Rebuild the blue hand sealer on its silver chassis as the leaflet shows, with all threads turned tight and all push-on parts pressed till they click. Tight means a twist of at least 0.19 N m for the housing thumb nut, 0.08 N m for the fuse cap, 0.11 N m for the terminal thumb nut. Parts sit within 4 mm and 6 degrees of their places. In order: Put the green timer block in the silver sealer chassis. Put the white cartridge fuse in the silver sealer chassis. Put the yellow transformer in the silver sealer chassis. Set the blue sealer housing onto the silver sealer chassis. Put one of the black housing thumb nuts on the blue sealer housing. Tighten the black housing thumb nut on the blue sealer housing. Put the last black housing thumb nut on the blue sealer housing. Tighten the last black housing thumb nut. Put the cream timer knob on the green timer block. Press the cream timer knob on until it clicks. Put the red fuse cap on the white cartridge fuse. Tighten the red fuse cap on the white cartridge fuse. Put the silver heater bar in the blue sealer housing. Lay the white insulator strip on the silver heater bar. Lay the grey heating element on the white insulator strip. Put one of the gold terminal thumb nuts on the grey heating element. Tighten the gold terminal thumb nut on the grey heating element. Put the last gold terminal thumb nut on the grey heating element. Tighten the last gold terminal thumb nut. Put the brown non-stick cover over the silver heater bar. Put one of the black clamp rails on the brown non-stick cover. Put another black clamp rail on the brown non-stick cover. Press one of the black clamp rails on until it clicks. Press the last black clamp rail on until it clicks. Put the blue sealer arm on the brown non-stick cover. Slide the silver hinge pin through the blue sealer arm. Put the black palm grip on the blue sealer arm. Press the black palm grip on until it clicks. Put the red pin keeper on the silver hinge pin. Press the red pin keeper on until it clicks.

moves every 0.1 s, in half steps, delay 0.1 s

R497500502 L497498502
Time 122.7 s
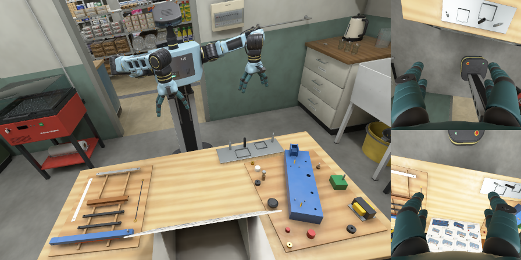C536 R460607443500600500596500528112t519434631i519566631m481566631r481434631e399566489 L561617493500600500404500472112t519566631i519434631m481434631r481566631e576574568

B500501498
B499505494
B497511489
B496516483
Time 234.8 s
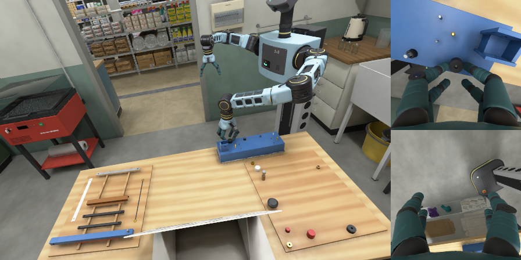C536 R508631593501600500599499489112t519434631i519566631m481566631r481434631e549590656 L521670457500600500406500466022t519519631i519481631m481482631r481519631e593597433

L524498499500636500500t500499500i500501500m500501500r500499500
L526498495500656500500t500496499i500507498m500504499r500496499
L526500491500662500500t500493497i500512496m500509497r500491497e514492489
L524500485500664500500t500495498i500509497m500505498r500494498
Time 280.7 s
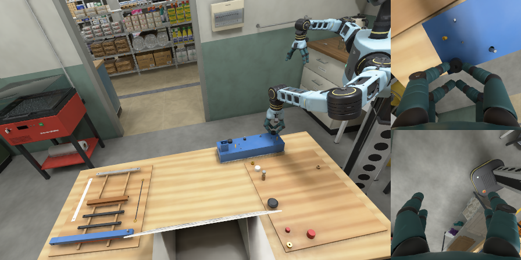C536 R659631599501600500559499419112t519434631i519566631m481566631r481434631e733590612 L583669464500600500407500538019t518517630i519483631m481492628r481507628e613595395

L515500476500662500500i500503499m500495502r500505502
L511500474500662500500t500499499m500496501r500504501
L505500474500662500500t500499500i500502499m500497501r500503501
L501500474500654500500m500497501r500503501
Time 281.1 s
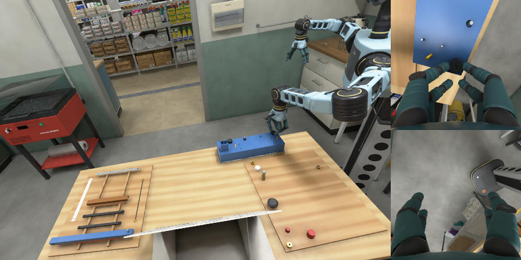C536 R659630599500600500559499419112t519434631i519566631m481566631r481434631e733590612 L586669461500600500469500595020t518518631i519482631m481486630r481513630e615595392

L500500483500614500500t500498500i500504499m500501500r500500499
Lt500497499r500498499
L501500494500528500500t500498499m500501499r500499499
Li500503499m500499500r500501500
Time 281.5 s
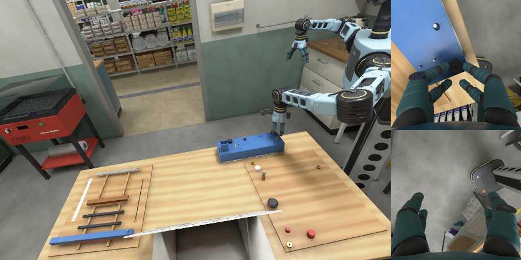C536 R659630599501600500559499419112t519434631i519566631m481566631r481434631e733590612 L586669457500600500536500593020t518518631i519482631m481485630r481514630e617595390

Lt500499500
Lt500497499i500506498m500502499r500498499
Lt500496499m500504499r500496499
L503500500500494500500t500499500i500502500m500501500r500499500
L502500503500482500500t500501500i500498500m500498500r500502500
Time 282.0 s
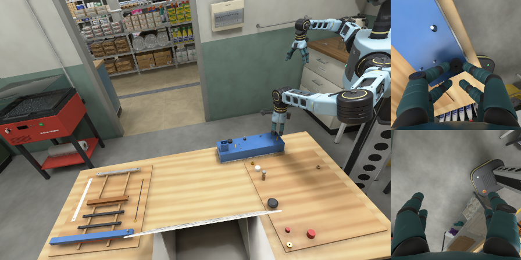C536 R659630599501600500559499419112t519434631i519566631m481566631r481434631e733590612 L586669457500600500539500592020t519518631i519483631m481487629r481513629e618595390

L504500509500442500500t500504500i500496500m500494501r500506501e490492507
L504500515500400500500
L501498522500364500500t500502500i500497500m500495501r500505501
L497498522500348500500m500496501r500504501
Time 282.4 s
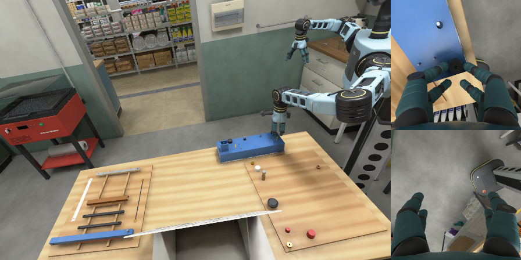C536 R659630599500600500559499419112t519434631i519566631m481566631r481434631e733590612 L586669458500600500517500599026t519522631i519479631m481483630r481516630e617595391

L494498522500342500500m500496501r500504501
L488500521500340500500t500501500
L485500516500340500500m500498500r500503500e485500516
L481500514500340500500r500502500e484498519
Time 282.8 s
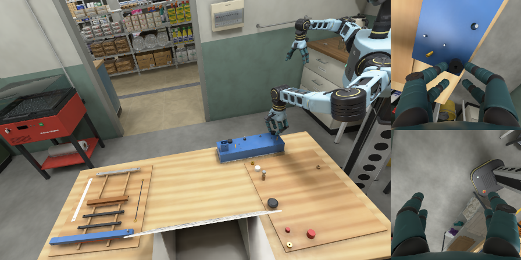C536 R659630599501600500559499419112t519434631i519566631m481566631r481434631e733590612 L585669462500600500439500579028t519522631i519478631m481479631r481521631e614595394

L478498507500340500500m500499500e488496514
L478498504500340500500e491500512
L478498497498340501500e493498508
L478500491498340501500
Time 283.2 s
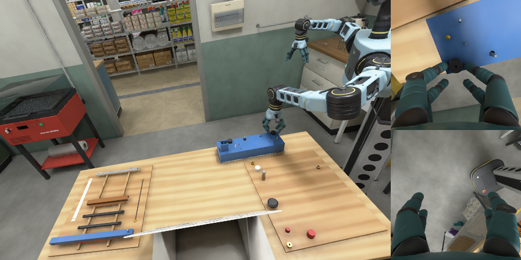C536 R659631599501600500559499419112t519434631i519566631m481566631r481434631e733590612 L581669464500600500400500505029t519523631i519478631m481478631r481522631e612595396

L479500486498340501500
L482500483501340502500
L487498480501340502500
L490498477501348502500
